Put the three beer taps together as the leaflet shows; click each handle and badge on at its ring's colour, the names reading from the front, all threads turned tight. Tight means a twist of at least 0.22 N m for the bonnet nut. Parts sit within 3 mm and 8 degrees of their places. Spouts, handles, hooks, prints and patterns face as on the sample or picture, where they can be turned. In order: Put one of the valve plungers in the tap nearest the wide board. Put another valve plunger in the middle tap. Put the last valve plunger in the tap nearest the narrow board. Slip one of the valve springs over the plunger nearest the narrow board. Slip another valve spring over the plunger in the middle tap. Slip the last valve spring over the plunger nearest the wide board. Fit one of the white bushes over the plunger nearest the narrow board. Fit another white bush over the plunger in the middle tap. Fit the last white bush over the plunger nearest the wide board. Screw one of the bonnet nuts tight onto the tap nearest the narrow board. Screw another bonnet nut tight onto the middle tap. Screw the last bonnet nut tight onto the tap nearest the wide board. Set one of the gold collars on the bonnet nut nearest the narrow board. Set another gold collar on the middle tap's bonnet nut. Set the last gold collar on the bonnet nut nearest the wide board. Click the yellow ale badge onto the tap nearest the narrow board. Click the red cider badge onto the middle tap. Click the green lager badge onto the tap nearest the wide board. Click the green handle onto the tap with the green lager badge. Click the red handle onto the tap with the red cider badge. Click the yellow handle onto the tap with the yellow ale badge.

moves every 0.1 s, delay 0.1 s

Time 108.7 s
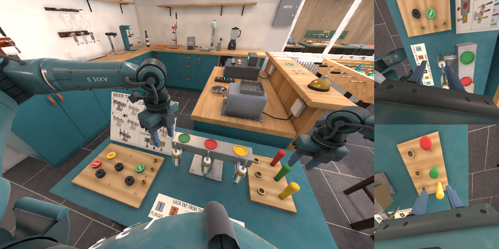C540 R603601315500600500595500470045e629526247 L475577325500600500558500581050e402521310 E511540

L463524496499481500500
L466525496499481501500
L467525496500482501500e474511478
L467525496500482500500e476510476
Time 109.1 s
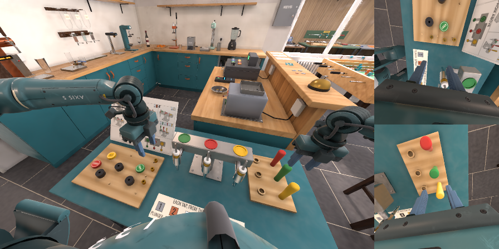C540 R603601315500600500595500470045e629526247 L460587323500600500533500594050e389527301 E511540

L468525496500481500500
L468526496500481500500
L467527497500481501500
L469530497500481501500
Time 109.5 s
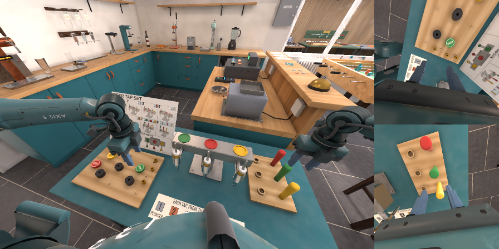C540 R603601315500600500595500470045e629526247 L446598322500600499506500600050e379532290 E511540

L470535497500481500500
L473541496500482500500
L478546497500483500500
L485545498500486500500
